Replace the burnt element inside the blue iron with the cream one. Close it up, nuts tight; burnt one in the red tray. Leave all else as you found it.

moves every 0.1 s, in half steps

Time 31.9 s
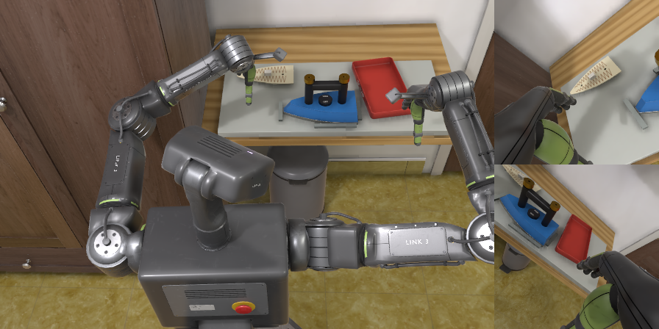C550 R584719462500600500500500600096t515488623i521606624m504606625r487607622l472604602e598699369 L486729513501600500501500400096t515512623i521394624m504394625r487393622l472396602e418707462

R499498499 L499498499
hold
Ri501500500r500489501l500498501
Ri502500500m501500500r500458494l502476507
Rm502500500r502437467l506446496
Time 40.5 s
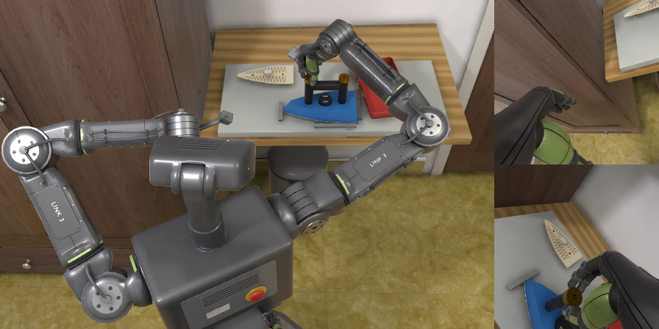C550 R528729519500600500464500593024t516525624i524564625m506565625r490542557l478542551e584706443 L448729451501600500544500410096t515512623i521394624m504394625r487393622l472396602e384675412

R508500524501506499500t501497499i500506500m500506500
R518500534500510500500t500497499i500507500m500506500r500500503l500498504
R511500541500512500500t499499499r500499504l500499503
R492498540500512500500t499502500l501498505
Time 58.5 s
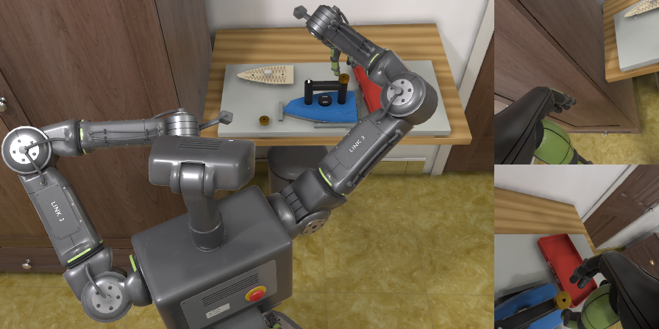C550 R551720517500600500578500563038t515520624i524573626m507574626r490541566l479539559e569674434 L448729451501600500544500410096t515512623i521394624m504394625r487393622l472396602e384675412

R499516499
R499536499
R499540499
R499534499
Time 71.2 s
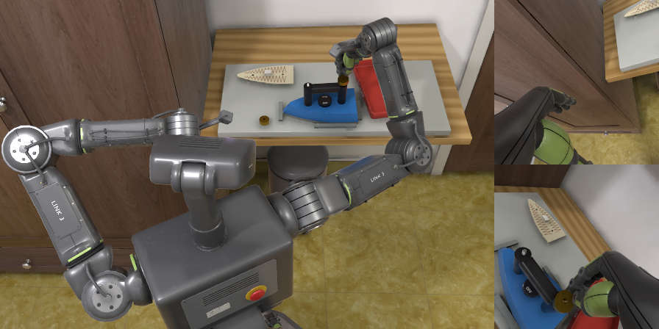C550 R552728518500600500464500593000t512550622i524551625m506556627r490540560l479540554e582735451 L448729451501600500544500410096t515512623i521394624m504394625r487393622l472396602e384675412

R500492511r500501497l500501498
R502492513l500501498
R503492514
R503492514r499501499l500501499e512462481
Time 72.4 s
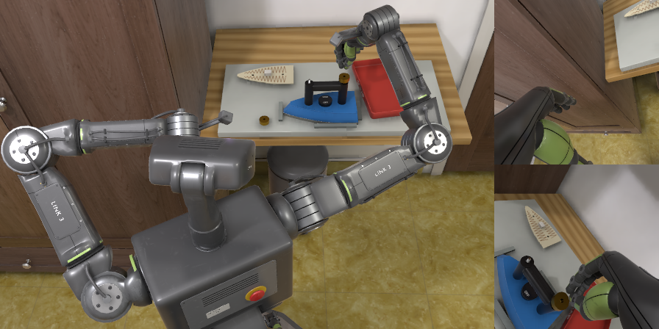C550 R552720518499600500464499593002t514542623i524558625m506560624r490541561l479540555e587717442 L448729451501600500544500410096t515512623i521394624m504394625r487393622l472396602e384675412

R498498496t501479502i500515501m500513501
Rr500500502l500499502
Rt500496500i500505500m500503500l500500502
Rr500500502
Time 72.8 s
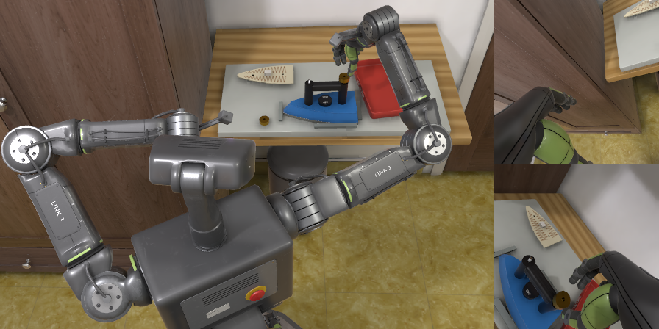C550 R552720517500600500464500593037t515521624i524573626m506573625r490540564l479539559e587717442 L448729451501600500544500410096t515512623i521394624m504394625r487393622l472396602e384675412

Rr500500502
R497498500
hold
R497498500
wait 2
R497516497t500501500i500499500e487562534
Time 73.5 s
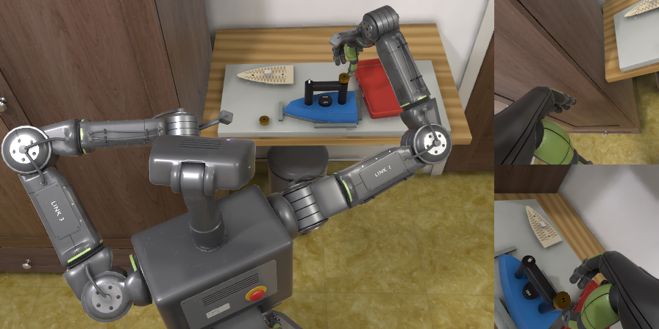C550 R551720517500600500464500593038t515520624i524573625m506573625r490540566l479539560e587717442 L448729451501600500544500410096t515512623i521394624m504394625r487393622l472396602e384675412

R497534497t500506500i500497500m500498500r500500499l500500499e473606554
R497542500t500501500i500499500m501500500r499500500e469596550
R499536499m500499500r499500500e477566527
R496520499r500500501e492532506
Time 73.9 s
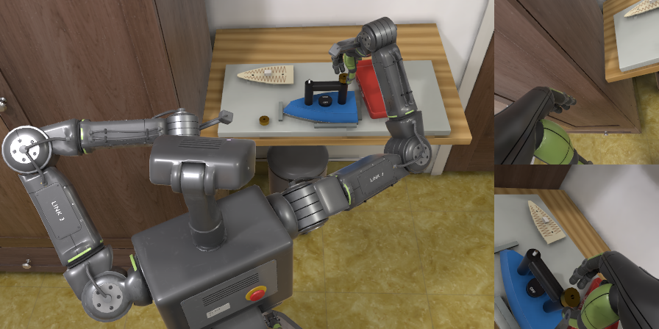C550 R551728517499600500464500593035t515522624i524572625m507573625r490540566l479539559e582736452 L448729451501600500544500410096t515512623i521394624m504394625r487393622l472396602e384675412

R496504502e503496497
R497496506l500500501e510480490
R499496510e510476490
R508498521500504500500e508474491
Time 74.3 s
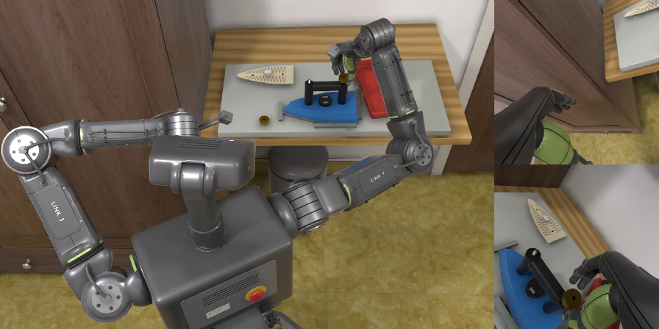C550 R551729518500600500464500593036t515521624i524572625m506572625r490540567l478539560e583734450 L448729451501600500544500410096t515512623i521394624m504394625r487393622l472396602e384675412

R515498531500508500500e512466484
R511498538501512499500
R497498541503512500500t498507499e516406463
R477496530501512501500t499510499r500500499e502414477
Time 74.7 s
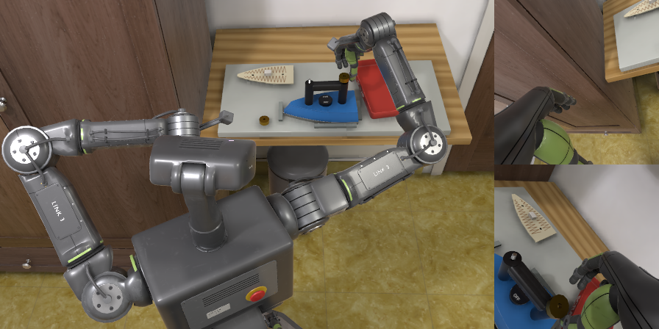C550 R554729526500600500471500596041t513516624i524572625m506572625r490540567l478539560e586719444 L449729451500600500544500410096t515512623i521394624m504394625r487393622l472396602e384675412

R459496517500510500500t502509499e494440492
R456496497501510501500t505509500e497480497
R461496480503512503500t511513500
R472498465500512503500t515513501
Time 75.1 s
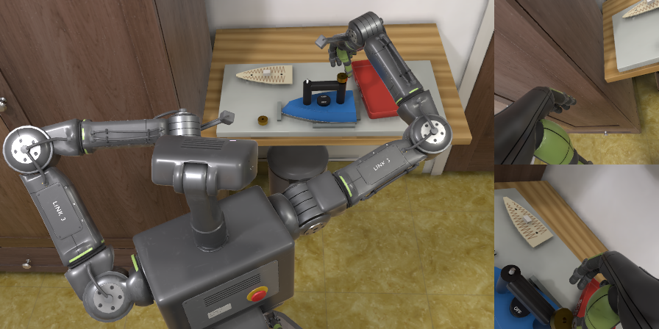C550 R548729526500600500479500598038t500519623i524572625m506572625r490540566l478539560e586712442 L449729451500600500543500410096t515512623i521394624m504394625r487393622l472396602e384675412

R488496461500512500500t517511501
R511496466500512500500t516506501e484608540
R526496478500512500500t516500501e478592540
R535498495499512501500t516496501
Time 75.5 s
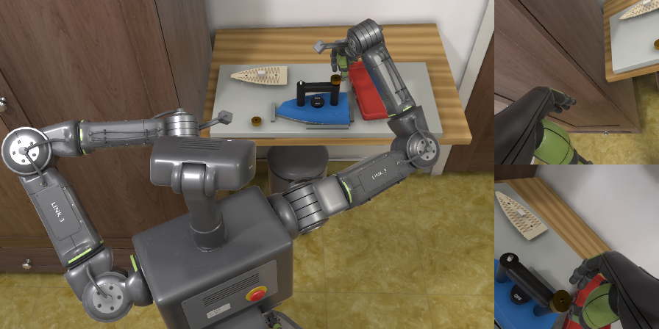C550 R550729521500600501487499599026t514531623i524572625m506572625r490540566l478539560e584731449 L448729451501600500544500410096t515512623i521394624m504394625r487393622l472396602e384676411

R533496512499512499500t513494500
R520496528500512497500t503493500e514446480
R507496537501512499500t493494501e520394456
R487496531500512500500t490496501e508388463
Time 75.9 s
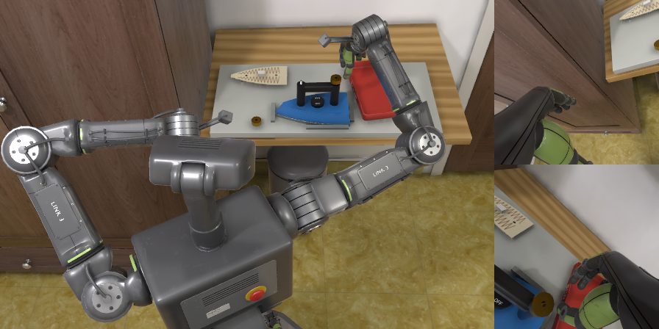C550 R555728525500600500494500600033t524524624i524572625m506572625r490540566l478539560e586719444 L448729451501600500544500410096t515512623i521394624m504394625r487393622l472396602e384675411

R472496520500512500500e493418485
R460498504501510501500e491458497
R464498485501510501500e497486497
R479496469
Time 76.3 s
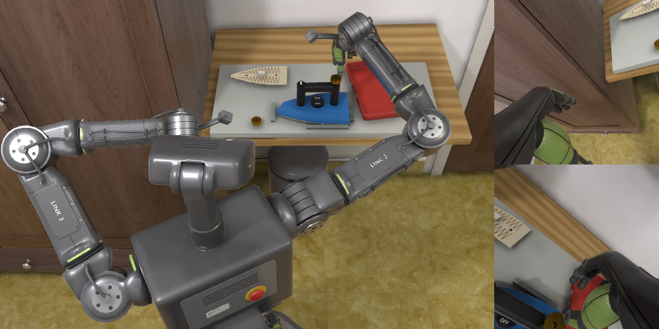C550 R549728527500600500504500600033t514524624i524572625m506572625r490540566l478539560e585706442 L448729451501600500544500410096t515512623i521394624m504394625r487393622l472396602e384675412

R492496459e513536493
R509498459t503491501e515546490
R523500467t503486502e514534486
R531500488t503485502e510514484
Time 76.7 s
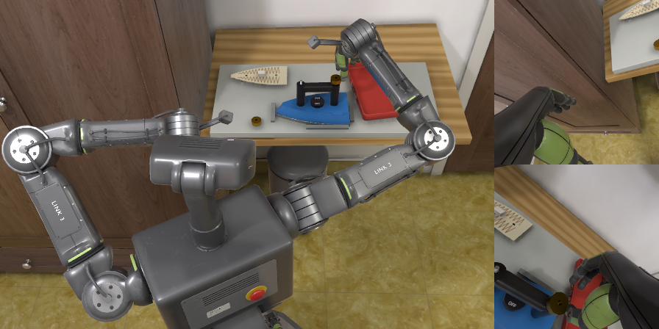C550 R551728520500600500505500600033t514524624i524572625m506572625r490540566l478539560e588714439 L448729451501600500544500410096t515512623i521394624m504394625r487393622l472396602e384675412

R530498504t502494501i500499500m500499500
R504500493t499502500
R477500475t499504500
R477498478t499504500
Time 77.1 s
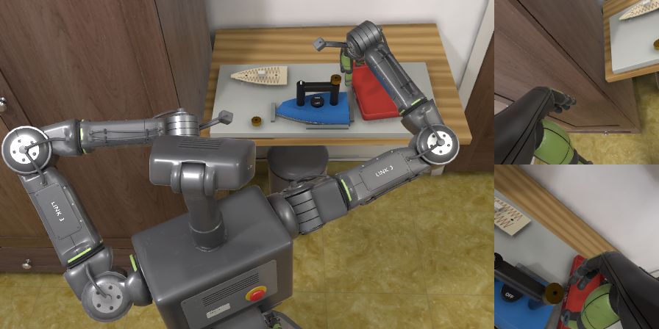C550 R553729519500600500504500600037t515519625i524571625m506571625r490540566l478539560e589712436 L448729451501600500544500410096t515512623i521394624m504394625r487393622l472396602e384675411

hold
hold
Rt500506500i500495500m500496500
R497500500
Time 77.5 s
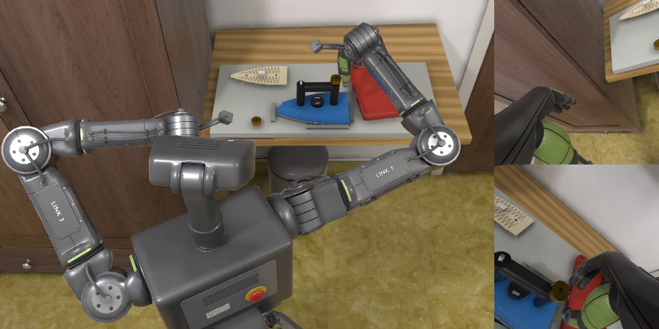C550 R552729517500600500504500600031t515524625i524570625m506570625r490540566l478539560e589712435 L448729451501600500544500410096t515512623i521394624m504394625r487393622l472396602e384675412

Rt500506500i500495500m500496500
Rt500505500i500495500m500496500
Rt500505500i500495500m500496500
Rt500505500i500495500m500496500
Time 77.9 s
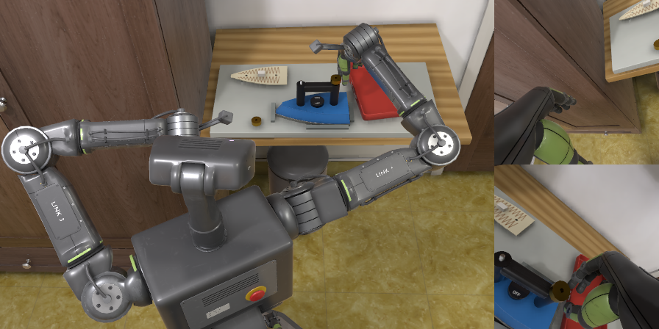C550 R551729517500600500504500600018t515531625i524563626m506565625r490540566l478539560e589712435 L448729451501600500544500410096t515512623i521394624m504394625r487393622l472396602e384675412

Rt500505500i500495500m500496500
Rt500505500i500495500m500496500
Rt500505500i500494500m500495500
Rt500505500i500494500m500495500
